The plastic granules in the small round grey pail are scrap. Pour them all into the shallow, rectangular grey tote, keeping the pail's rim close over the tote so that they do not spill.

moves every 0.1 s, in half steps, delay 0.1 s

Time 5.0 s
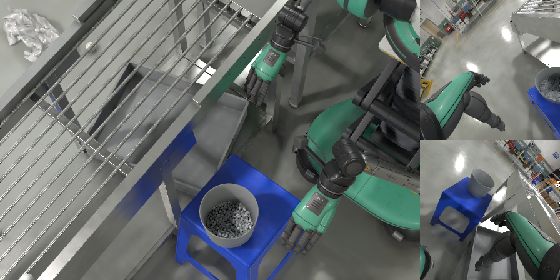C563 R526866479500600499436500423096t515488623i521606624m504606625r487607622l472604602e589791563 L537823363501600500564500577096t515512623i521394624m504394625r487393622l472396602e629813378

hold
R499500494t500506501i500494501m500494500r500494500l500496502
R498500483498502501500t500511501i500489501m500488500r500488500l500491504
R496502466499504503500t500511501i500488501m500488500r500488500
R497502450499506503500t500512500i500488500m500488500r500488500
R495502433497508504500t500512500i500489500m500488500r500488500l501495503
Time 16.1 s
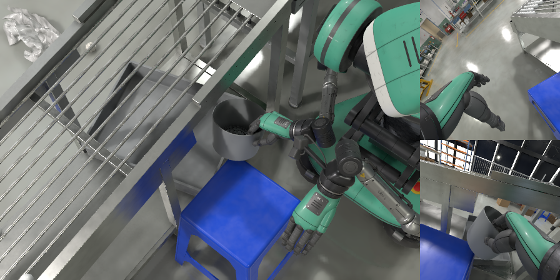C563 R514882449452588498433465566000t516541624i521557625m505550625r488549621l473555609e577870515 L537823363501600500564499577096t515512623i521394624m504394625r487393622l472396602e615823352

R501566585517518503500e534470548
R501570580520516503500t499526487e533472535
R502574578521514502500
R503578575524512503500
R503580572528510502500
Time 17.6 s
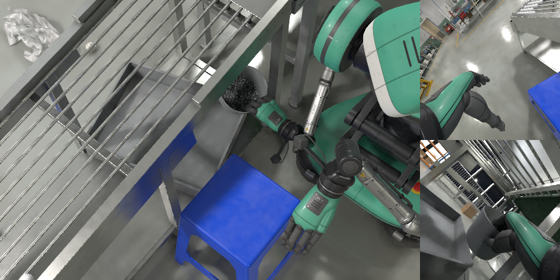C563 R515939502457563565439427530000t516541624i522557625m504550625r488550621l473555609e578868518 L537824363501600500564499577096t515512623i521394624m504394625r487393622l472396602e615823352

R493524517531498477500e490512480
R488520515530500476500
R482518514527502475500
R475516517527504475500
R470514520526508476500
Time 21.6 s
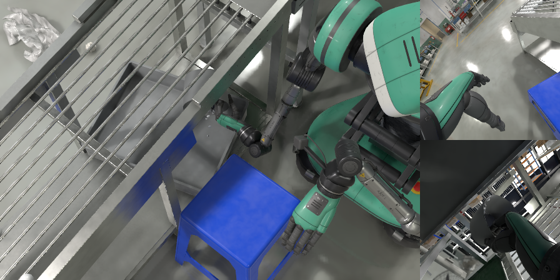C563 R493943518495479598401513498000t514540624i520553623m505551625r487552622l473554609e553875497 L537824363501600500564499577096t515512623i521394624m504394625r487393622l472396602e615823352

R495482498527492486500
R494484496525492487500
R495484496526494489500
R495484496526494489500
R498486492528494488500t500528487i500490496l499500500
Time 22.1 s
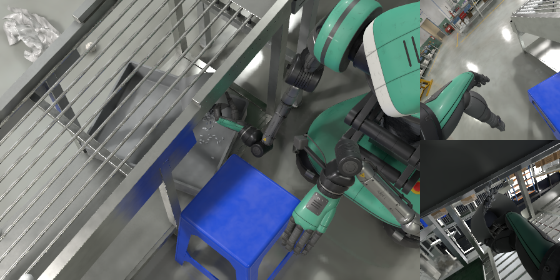C563 R491939517486459590403526496000t514539624i520553623m505551625r488551622l474554609e552875496 L537824363501600500564499577096t515512623i521394624m504394625r487393622l472396602e615823352

R498486492528494488500
R497486490527496491500
R498486492525498492500
R497488490521498494500
R497490490518500495500
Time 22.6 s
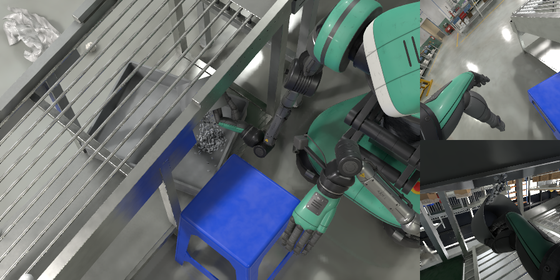C563 R490935515479443579406534500000t515540624i521553624m505551625r488551622l473554609e550875492 L537824363501600500564499577096t515512623i521394624m504394625r487393622l472396602e615823352

R499492494516500496500
R499494494513500495500
hold
hold
hold
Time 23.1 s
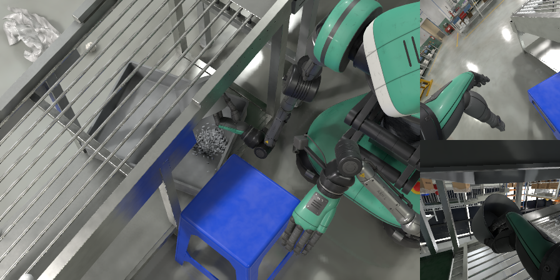C563 R490934513476436573407538503000t515540624i521553624m505551625r488551622l473554609e549875488 L537824363501600500564499577096t515512623i521394624m504394625r487393622l472396602e615823352

hold
Rt501528487i499490496m500495498r500494496l500499500
hold
R501500502
hold
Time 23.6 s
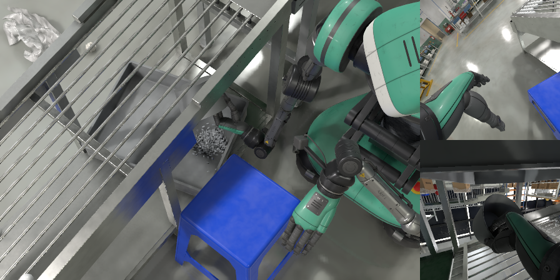C563 R490934513476436573407538503000t515540624i521554624m505551625r487550620l473553609e549875488 L537824363501600500564499577096t515512623i521394624m504394625r487393622l472396602e615823352

hold
hold
R502500504495500503500
R501500506488500504500
R502502508483500506500r501496498
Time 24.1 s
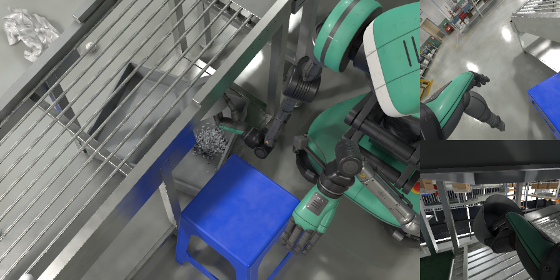C563 R490934514477438575407537502000t515540624i521554624m505551625r487550620l473553609e550875490 L537824363501600500564499577096t515512623i521394624m504394625r487393622l472396602e615823352

R502504508481502507500
R501510511476502510500
R502512513472504512500
R504514512467504515500
R505514511465506516500
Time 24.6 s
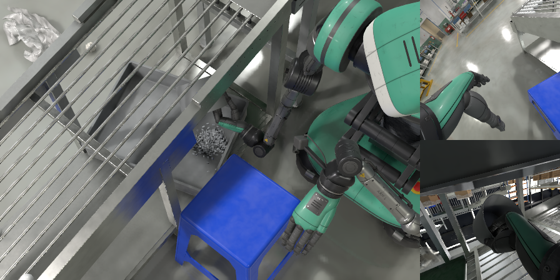C563 R490937516483452586405530497000t515540624i521554624m505551625r487550621l473553609e551875495 L537824363501600500564499577096t515512623i521394624m504394625r487393622l472396602e615823352

R506516508466508517500
R507516505466510517500
R508518503467508519500
R508518503469508518500
R509518500468508521500
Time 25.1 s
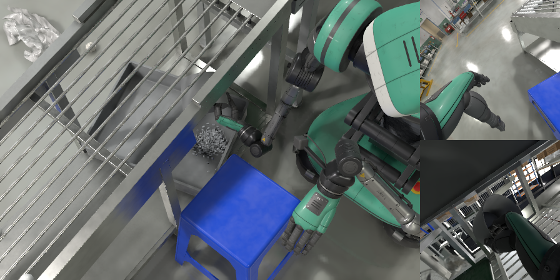C563 R493943518494478597401514497000t515540624i521554624m505551625r487550621l473553609e553875498 L537824363501600500564499577096t515512623i521394624m504394625r487393622l472396602e615823352

R510516497468506521500
R510516497469504523500
R511516495473502525500
R510516493474502529500
R512514492477500530500
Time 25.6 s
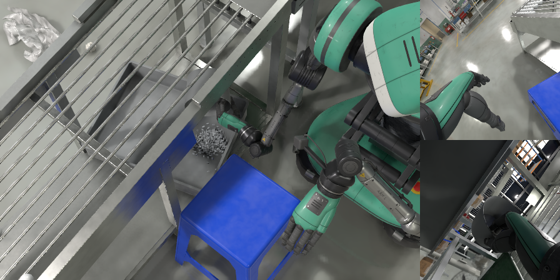C563 R496949517500506600400491501000t515540624i521554624m505551625r487550621l473553609e555875499 L537824363501600500564499577096t515512623i521394624m504394625r487393622l472396602e615823352

R513510491478498532500
R516504492481498532500
R519498493481496532500
R520494492481494532500r501496499l501498500
R525488492477494530500
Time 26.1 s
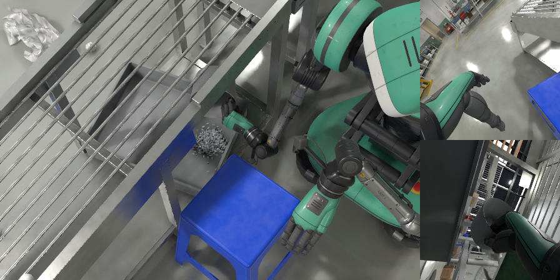C563 R499951515494522597406467502000t515540624i521554624m505551625r487550621l472554609e560875500 L537824363501600500564499577096t515512623i521394624m504394625r487393622l472396602e615823352

R528484488474494529500
R531480486473494527500
R534480483473494525500
R537478481472492524500i499487494l501497499
R538478478473492525500
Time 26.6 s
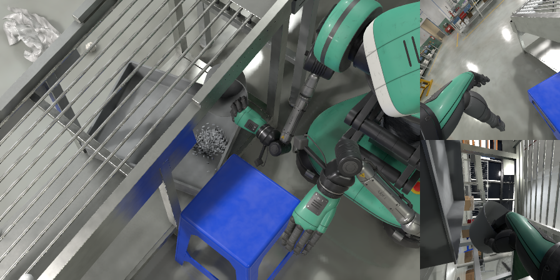C563 R506947511482542589416447508000t516541624i521555625m505551625r488550621l473553610e569873510 L537824363501600500564499577096t515512623i521394624m504394625r487393622l472396602e615823352

R536478477475492526500
R531480477475492526500
R527482482473494527500
R523482484473496527500t499525488i501484493
R515478486473500525500
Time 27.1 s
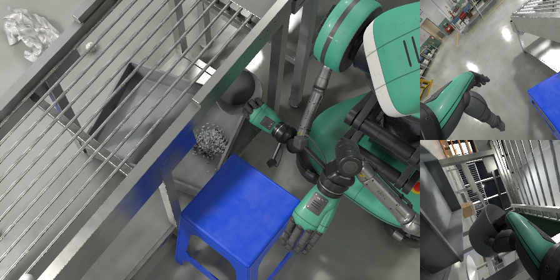C563 R514943505464557574431431519000t516542624i520557625m505551625r488549621l473552609e577870515 L537824363501600500564499577096t515512623i521394624m504394625r487393622l472396602e615823352

R510474484472502524500
R504466482471504522500i498485494
R503460476467506519500
R500448469465506516500
R500438460466504513500i500484493r500498499
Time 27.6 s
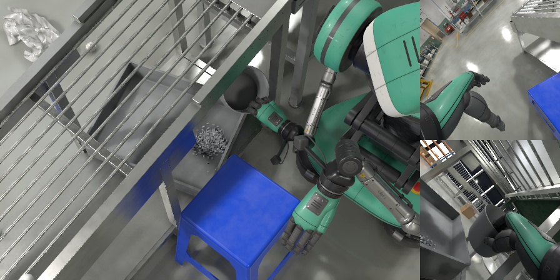C563 R515935499456567559443428539000t516542624i520557625m505551625r488549621l473552609e582866520 L537824363501600500564499577096t515512623i521394624m504394625r487393622l472396602e615823352

R498426452465502511500e513482525
R496420444463500508500
R496414439466498504500
R497412437467496501500
R498412434469494500500
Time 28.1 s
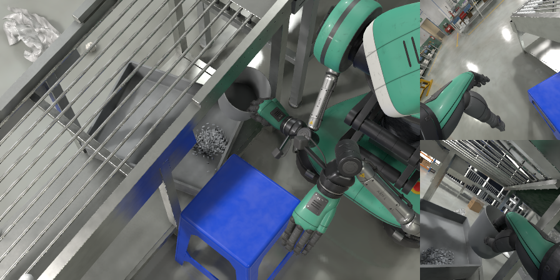C563 R514914483452581534447442562000t516542624i521557625m505551625r488549621l473552609e586862524 L537823363501600500564499577096t515512623i521394624m504394625r487393622l472396602e615824352

R498414431472494498500e498504496
R497416428475492499500t497524488l500498499
R497418425477490498500
R498422422479488499500
R499424420482484500500
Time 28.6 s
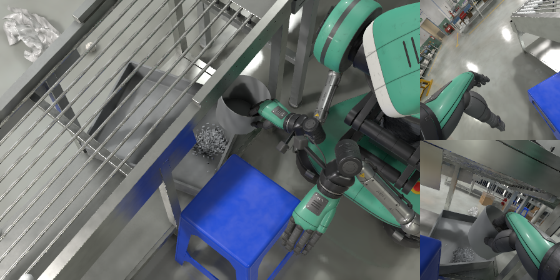C563 R514895466452587513442457570000t516542624i521557625m505551625r488549621l473551609e585866520 L537824363501600500564499577096t515512623i521394624m504394625r487393622l472396602e615824352

R499430415485482501500e475530455
R500436412488480499500
R502444407493476499500
R502452402496472502500e465530437
R503464400501468502500e451526440
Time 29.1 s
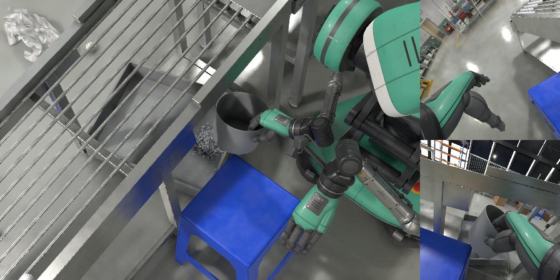C563 R514878440452587494429465561000t516542624i521557625m505551625r488549621l473551609e578874505 L537824363501600500564499577096t515512623i521394624m504394625r487393622l472396602e615824352

R503474400505466502500e452520441
R504486408508464498500e465514448
R504494419510464493500e472510458
R502500429509464486500e465506466
R498502436510464484500t496524489i499483492r500499500l501498499e466504468
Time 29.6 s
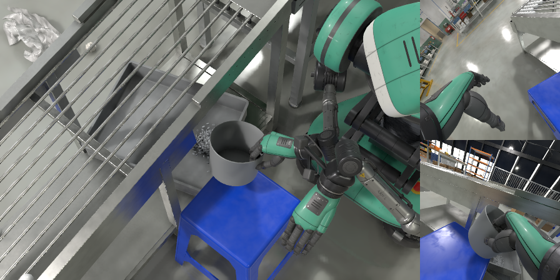C563 R515874418458590486413465534000t516542624i521557625m505551625r488549621l473551609e568877493 L537824363501600500564499577096t515512623i521394624m504394625r487393622l472396602e615823352

R499506440512466485500
R498510443513466486500
R498514443515468490500
R499518445516468492500t496525488i498485493m500496498l501498499
R498520447516472496500
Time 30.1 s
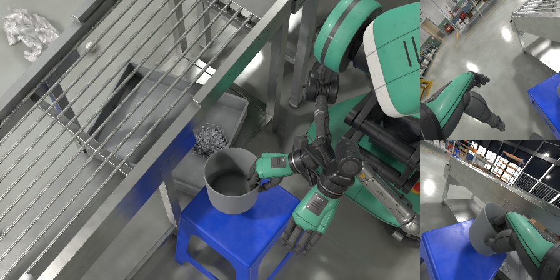C563 R515878403473595488404473503000t516541624i522556625m505550625r487549621l473552609e563878484 L537824363501600500564499577096t515512623i521394624m504394625r487393622l472396602e615823352

R497522454514474497500
R496524462513478498500
R498526470511482499500e479498490
R497526477509486500500e468496499
R498528483506488499500e460494505
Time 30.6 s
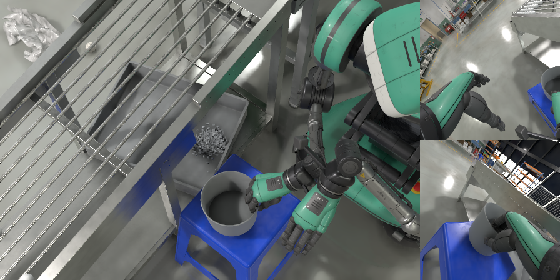C563 R514884393476597495405475482000t516541624i522556625m505550625r487549621l474552609e557877480 L537824363501600500564499577096t515512623i521394624m504394625r487393622l472396602e615824352

R499524489e466494508
R500520496e475496508
R502510499500500500500
hold
hold
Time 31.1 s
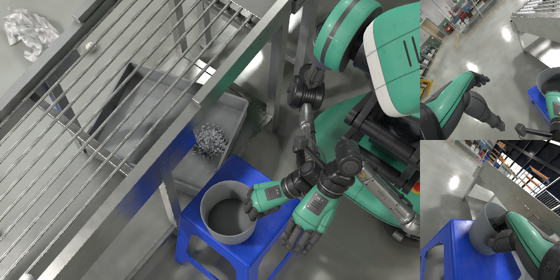C563 R514889392477597495405476479000t516541624i522556625m505550625r487549621l474552609e552876481 L537824363501600500564499577096t515512623i521394624m504394625r487393622l472396602e615823352

hold
R500500500t497513495i499492497m500498499r500499500l500499500
R500502500t500501500i500499500m500499500r500499500l501500500
Rt500499500i500501500m500501500r500501500l500501500
Rt500499500i500502500m500502500r500502500l500502500
Rt499499500i500502500m500503500r500504500l499503500
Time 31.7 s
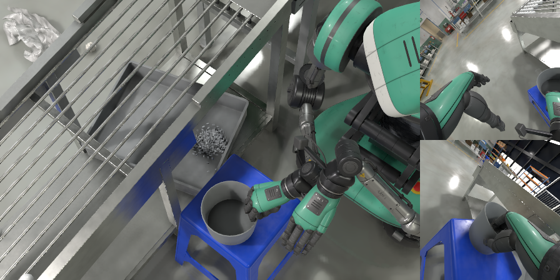C563 R514889392477597495405476479002t517538625i522558625m505552625r487551622l474553609e552876481 L537824363501600500564499577096t515512623i521394624m504394625r487393622l472396602e615823352

R500496500t499498500i500503500m500503500l500503500
R501488502t499491499i500509500m500511500r500513500l499510500
R503476501499500503500t499486499i500514500m500514500r500518500l499512501
R505464502t499482500i499518501m500517500r500520500l499519501
R507454501498498505500t499481500i499519500m500517500r500519500l499517501
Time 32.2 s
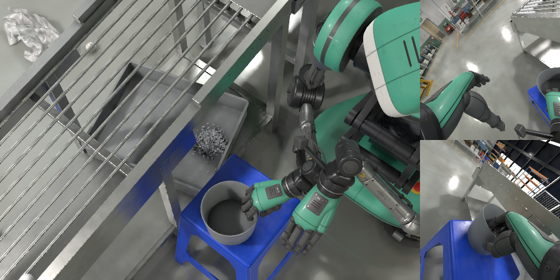C563 R515884392475597495406475479034t515523624i521575626m505569625r487571622l473571610e552876480 L537824363501600500564499577096t515512623i521394624m504394625r487393622l472396602e615823352

R508448503498498505500t500481500i499519500m500518500r501513500l499522500
R510444502497500508500t500482500i500518500m500517501r500518500l500518498
R514440502498500510500t500482500i500517500m499519500r500518500l501516496e490496480
R520440503499500512500t500485500i500516499m499520500r500521500l501513494e487496480
R523438506497500513500t500485498m500518499r500513500l500510495
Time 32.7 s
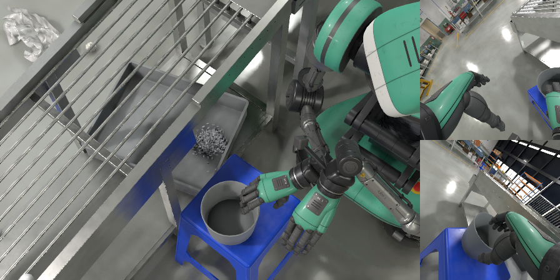C563 R518869393467594493408466479091t515495624i521603625m504599626r488600622l473596606e550875476 L537824363501600500564499577096t515512623i521394624m504394625r487393622l472396602e615823352

R529438508496500513500r500508500l500507497
R528442506497500513500t500494499r500505499l499506497
R525452505498500510500m500501500l499506497
R518466504499500507500l499505497
R511476503498500505500r500501500
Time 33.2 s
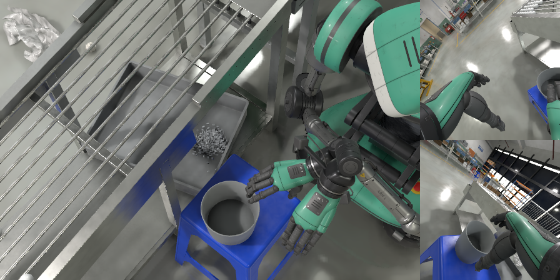C563 R523858394459591491411458480096t515487623i521606624m504606625r487607621l473602603e550875471 L537824363501600500564499577096t515512623i521394624m504394625r487393622l472396602e615824352

R505488502
hold
hold
hold
hold
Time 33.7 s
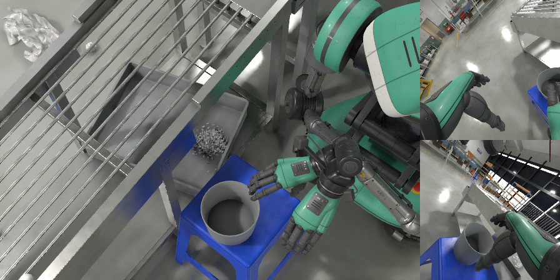C563 R524856394458590491412457480096t515488623i521606624m504606625r487607621l473601604e550875470 L537824363501600500564499577096t515512623i521394624m504394625r487393622l472396602e615824352

hold
hold
hold
hold
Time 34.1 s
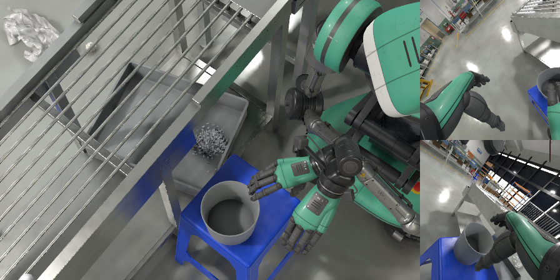C563 R524856394458590491412457480096t515488623i521606624m504606625r487607621l473601604e550874470 L537824363501600500564499577096t515512623i521394624m504394625r487393622l472396602e615824352

hold
hold
hold
hold
hold
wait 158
done
